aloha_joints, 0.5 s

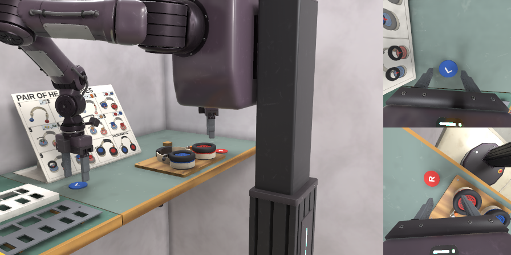R joints 77 90 -93 132 -79 -10 94, 300 -336 88, 0 0 -100, -61 79 0, 70. L joints 97 33 -122 99 -61 1 -116, 462 158 35, 0 0 -100, -100 1 0, 70. Torso joints 786. Base. Camera -394 804 375, 55 -81 -20, -83 -56 -1
[1.685, 0.583, -2.122, 1.735, -1.070, 0.016, -2.020, 0.63, 1.347, 1.562, -1.616, 2.311, -1.370, -0.183, 1.648, 0.63, 0.786, 0.000, 0.000, 0.000]

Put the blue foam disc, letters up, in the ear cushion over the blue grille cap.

[1.643, 0.573, -2.136, 1.715, -1.037, -0.013, -2.028, 0.63, 1.347, 1.562, -1.616, 2.311, -1.370, -0.182, 1.647, 0.63, 0.786, 0.000, 0.000, 0.000]
